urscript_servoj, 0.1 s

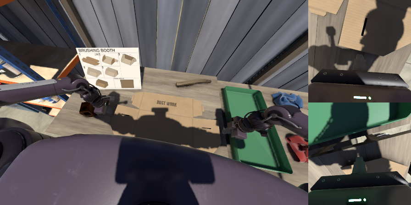R joints 57 83 -85 107 -61 -5 30, 354 -380 49, 0 13 -99, -99 16 2, 0. L joints 89 82 -121 112 -56 -5 37, 346 356 48, 1 -14 -99, -98 -19 2, 0. Torso joints 826. Base. Camera 120 12 680, 49 9 -87, 19 -98 0
servoj([0.9917, 1.4535, -1.4911, 1.8758, -1.0600, -0.0857, 0.5280]) # right
rq_move(255) # right
servoj([1.5453, 1.4295, -2.1108, 1.9510, -0.9701, -0.0858, 0.6447]) # left
rq_move(255) # left
set_torso([0.826])
set_base([0.000, 0.000, 0.0000])

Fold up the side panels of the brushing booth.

servoj([0.9629, 1.4505, -1.5093, 1.8488, -1.0119, -0.0787, 0.3455]) # right
rq_move(254) # right
servoj([1.5127, 1.4179, -2.1259, 1.9252, -0.9282, -0.0868, 0.4727]) # left
set_base([0.000, 0.000, -0.0001])
